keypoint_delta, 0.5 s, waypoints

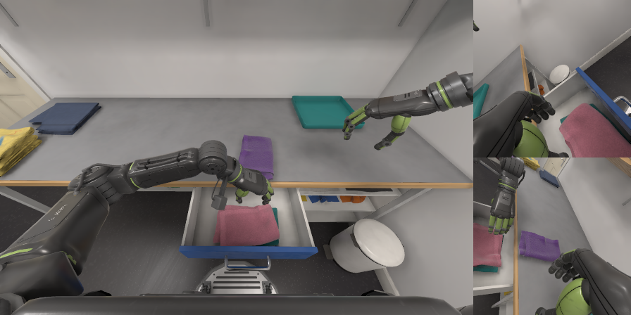R 336 283 311, -1 100 1, -82 -1 58, 57, tips 15 11 124, 21 83 125, 4 83 125, -12 83 122, -27 85 109. L 50 473 231, 1 100 1, -100 1 0, 63, tips 15 -8 125, 21 -85 125, 4 -85 125, -13 -86 122, -28 -88 109. Base. Head 0 49. Camera 1354, 0 75 66, 100 0 0

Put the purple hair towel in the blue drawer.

R486510516503501493502501507t500500500i500500500m500500500r500500500l500500500 L482489502494500497503501502t500501500i500499500m500500500r500500500l500500500 B500500500 E500500
